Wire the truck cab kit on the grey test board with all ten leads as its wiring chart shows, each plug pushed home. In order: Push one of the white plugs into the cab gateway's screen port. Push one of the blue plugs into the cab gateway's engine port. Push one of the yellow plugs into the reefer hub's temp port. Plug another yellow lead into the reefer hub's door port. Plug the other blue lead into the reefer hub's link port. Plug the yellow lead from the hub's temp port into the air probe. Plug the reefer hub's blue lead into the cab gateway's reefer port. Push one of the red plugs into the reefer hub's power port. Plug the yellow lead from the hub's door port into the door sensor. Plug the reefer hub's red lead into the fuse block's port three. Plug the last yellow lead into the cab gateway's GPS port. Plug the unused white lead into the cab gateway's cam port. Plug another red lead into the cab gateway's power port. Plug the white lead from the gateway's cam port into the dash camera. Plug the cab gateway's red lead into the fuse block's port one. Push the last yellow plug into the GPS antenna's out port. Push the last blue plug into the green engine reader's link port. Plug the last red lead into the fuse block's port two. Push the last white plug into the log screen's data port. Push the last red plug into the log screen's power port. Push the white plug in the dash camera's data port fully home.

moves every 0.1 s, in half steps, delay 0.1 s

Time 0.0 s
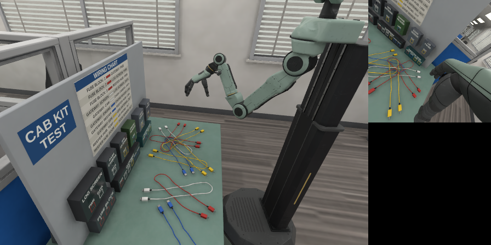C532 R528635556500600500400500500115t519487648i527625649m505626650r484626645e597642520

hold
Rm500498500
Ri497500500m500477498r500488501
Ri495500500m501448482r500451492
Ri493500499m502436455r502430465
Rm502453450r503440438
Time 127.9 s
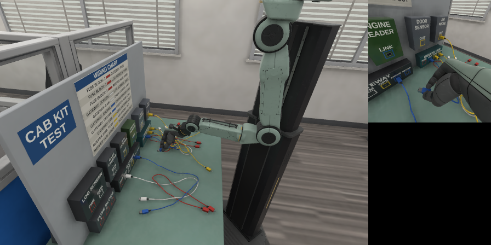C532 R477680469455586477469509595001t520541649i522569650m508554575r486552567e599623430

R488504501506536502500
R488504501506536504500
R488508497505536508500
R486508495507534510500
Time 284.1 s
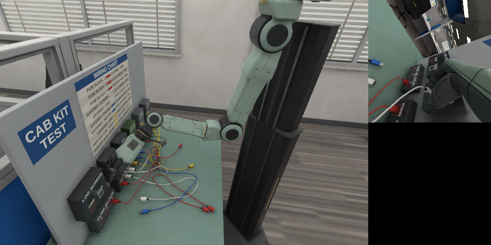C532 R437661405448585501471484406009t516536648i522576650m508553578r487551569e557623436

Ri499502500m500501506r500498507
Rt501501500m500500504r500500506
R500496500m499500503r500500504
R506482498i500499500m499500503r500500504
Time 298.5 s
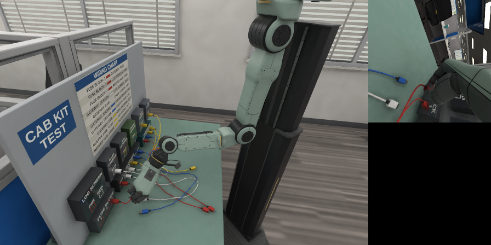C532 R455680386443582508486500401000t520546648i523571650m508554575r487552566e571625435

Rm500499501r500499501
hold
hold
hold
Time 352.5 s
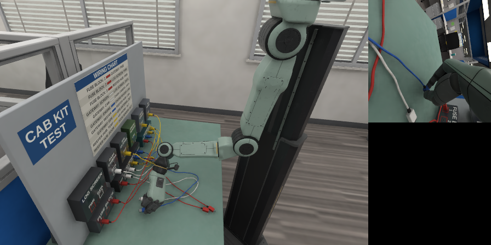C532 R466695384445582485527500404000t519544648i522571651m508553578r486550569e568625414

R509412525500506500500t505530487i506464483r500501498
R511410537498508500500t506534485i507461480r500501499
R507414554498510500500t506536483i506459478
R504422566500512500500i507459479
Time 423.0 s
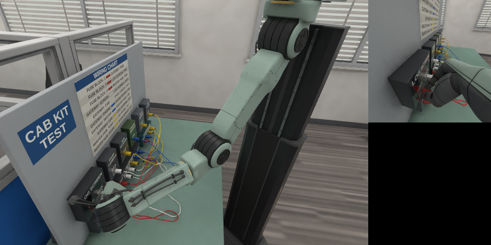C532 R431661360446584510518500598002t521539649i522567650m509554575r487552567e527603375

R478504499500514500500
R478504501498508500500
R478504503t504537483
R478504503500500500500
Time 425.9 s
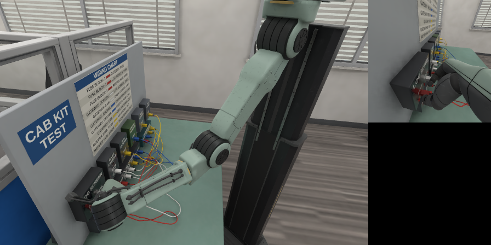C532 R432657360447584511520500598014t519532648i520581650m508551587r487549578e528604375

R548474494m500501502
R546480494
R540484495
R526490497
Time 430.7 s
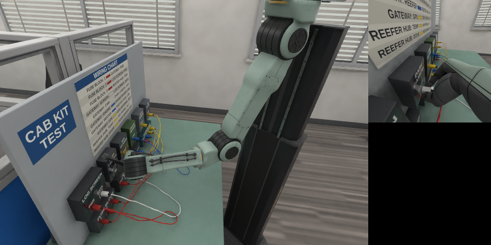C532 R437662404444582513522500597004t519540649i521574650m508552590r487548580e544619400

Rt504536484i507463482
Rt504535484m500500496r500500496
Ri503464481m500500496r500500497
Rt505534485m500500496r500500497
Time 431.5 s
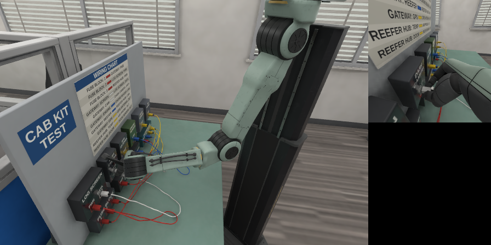C532 R436662404444582513522500597000t519542648i522570650m508552580r487549571e544619400

R494500497500512500500
R490500497500516500500m500501498r500501498
R484500498500516500500t507534485r500501498
R482500498500510500500
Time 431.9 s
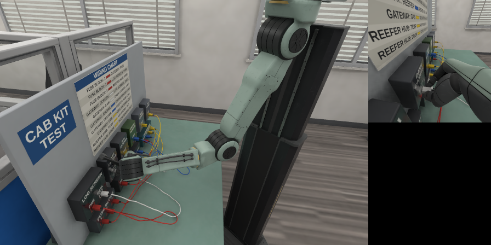C532 R436662404446582517530500596000t517543647i522570650m508552577r487550569e540617398

R480500501500504500500t510533485m500501499r500501499
R480500501
R480502503t508533485m500501499
hold
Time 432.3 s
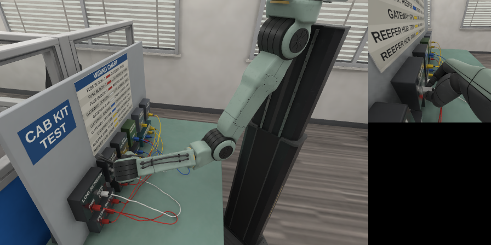C532 R435661404447582520535500594000t516544647i522571650m508554576r487552567e537616396

R482502502
hold
R490502501500494502500
R502502502500486502500
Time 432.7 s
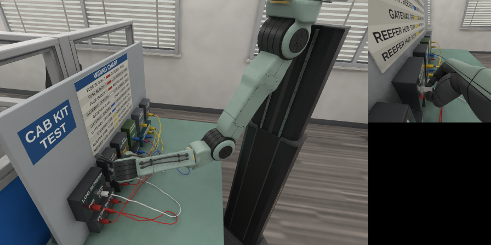C532 R435661404447582520535500594000t514544647i522571650m508554576r487552567e536615396

R508502503500484500500
hold
hold
hold
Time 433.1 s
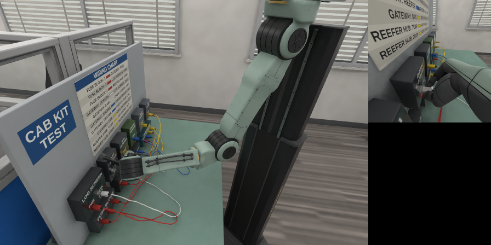C532 R436662404445582515527500596000t517543647i522570650m508554576r487552567e541618398

Rt505533485
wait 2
Rt503518494i503481493
Rt501500500i500499500
Rt500499500i500501500
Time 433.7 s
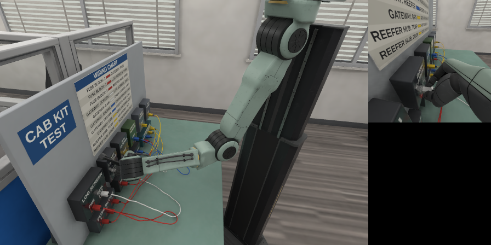C532 R436662404445582515527500596000t517543647i522571650m508554576r487552567e542618398

hold
Rt500500499i500500499
Ri500501500
Rt500496500i499505500m500500501r500500501
Rt501492501i498508500m500500502r500498506
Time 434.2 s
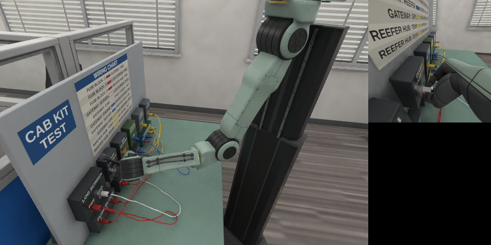C532 R436662404445582515527500596004t517540647i522573650m508554576r487552567e542618398

Rt502492501m500499508r500497508
Rt502496501i499503500m500499505r500497508
Rm500499508r500499506
Rm500500506r500500504
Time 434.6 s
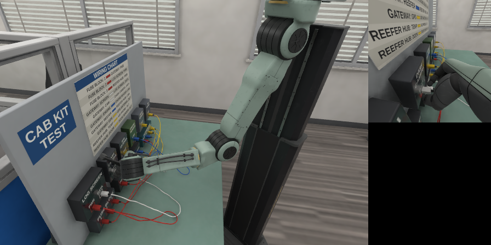C532 R436662404445582515527500596015t519532648i521581650m508553582r487549575e542618398

R504492499m500500506r500500503
R510480499
R520472497m499500502
R534468496
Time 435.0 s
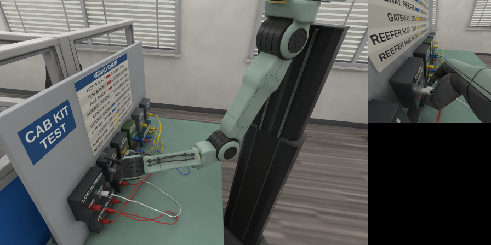C532 R437660404445582515527500596015t519533649i521580650m508553588r487548579e543618399

R544468494
R550474494
R545480492
R539484493
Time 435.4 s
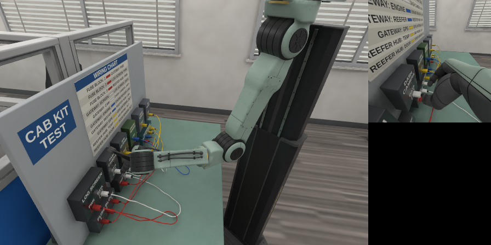C532 R446653403445582515527500596014t519533649i521580650m508552589r487548579e550621400

R526490497
R510496499
hold
hold
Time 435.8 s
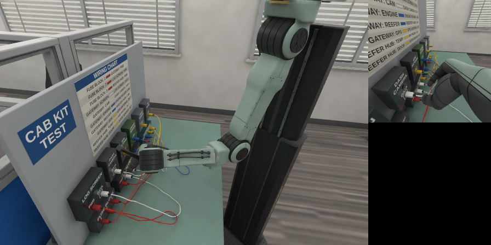C532 R452650402445582515527500596014t519533649i521580650m508552589r487548579e554622401

hold
hold
R517496542499496496500t500497500i499503500
R533494583499492492500t500496500
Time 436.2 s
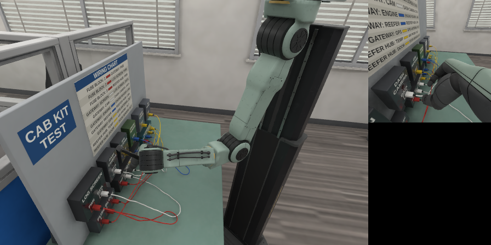C532 R452650403446583515526500597015t519533649i521580650m508552589r487548579e554622401

R539492598497490492500
R539492598497490492500
R538494594499490492500
R536496592501492490500
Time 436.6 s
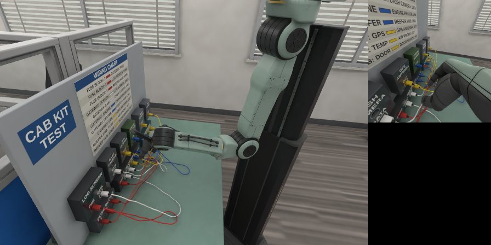C532 R461649424450586509519501598020t519529649i520583650m508553589r487548579e566625410

R534502594501494490500
R532506597499496490500
R530510597498498488500
R528512597500500488500
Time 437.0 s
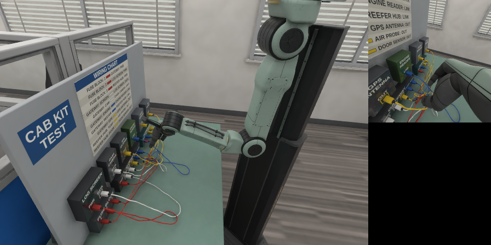C532 R469650445457590505514501599020t519529649i520583650m508553589r487548579e575625413

R524518596500502488500
R524526592500502488500
R521538586501502490500
R518550576501502490500
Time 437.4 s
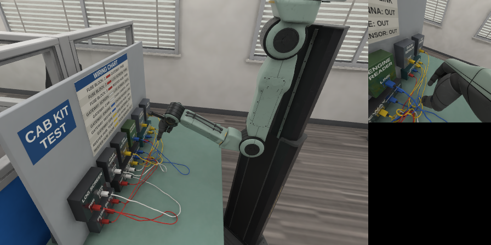C532 R475655466466594504514501599020t519529649i520583650m508553589r487548579e575625414

R514556563501500490500
R509554551501500492500
R507548539501502494500
R506536530501502494500
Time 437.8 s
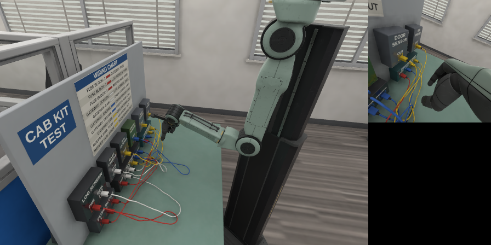C532 R478667479473596503514501599020t519529649i520583650m508553589r487548579e573625415

R502520516
hold
hold
hold
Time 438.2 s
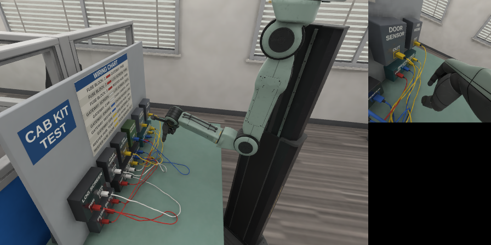C532 R479671482475597503514500599020t519529649i520583650m508553589r487548579e572625415

R500500500
hold
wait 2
R526476513t500498500i499503500
R552450526t500495500i499506500
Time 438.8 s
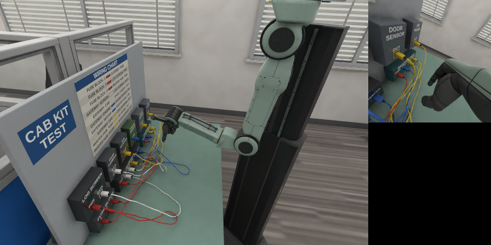C532 R479671482475597504514500599020t519529649i520583650m508553589r487548579e572625415

R562442530t500491500i499509500
R562446530t501490500i500510499
R558448531
R552450528t500496500i500504500
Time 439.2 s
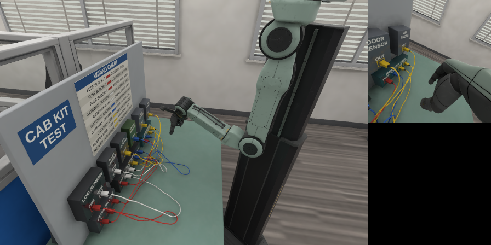C532 R490660488474597503514500599030t519522649i519590650m508553589r487548579e578625413

R545456524
R541464521
R535470518
R528474515
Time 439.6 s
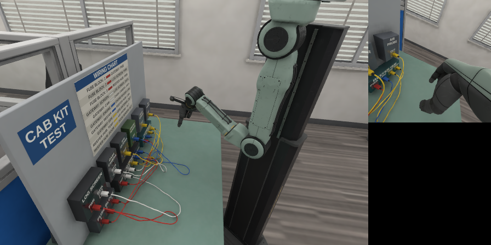C532 R502649494474597503514500599038t519517649i519596650m507553589r487548579e580625411

R515486508
hold
hold
hold
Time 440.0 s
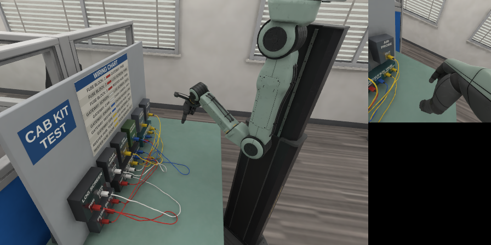C532 R506645496475597503514500599038t519517649i519596650m507553589r487548579e580625411

hold
hold
hold
hold
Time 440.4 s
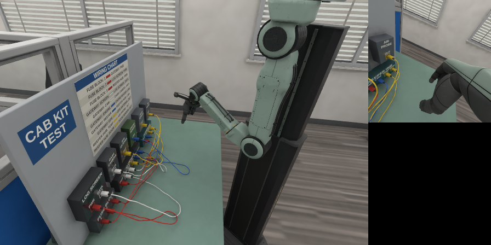C532 R506646496475597504514500599038t519517649i519596650m507553589r487548579e579625411

hold
hold
hold
hold
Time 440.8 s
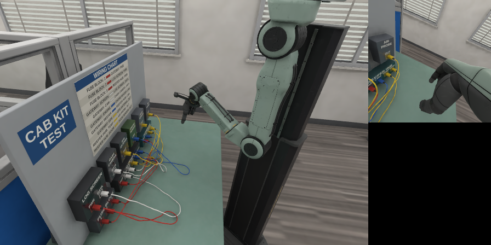C532 R506646496475597504514500599038t519517649i519596650m507553589r487548579e579625411

done
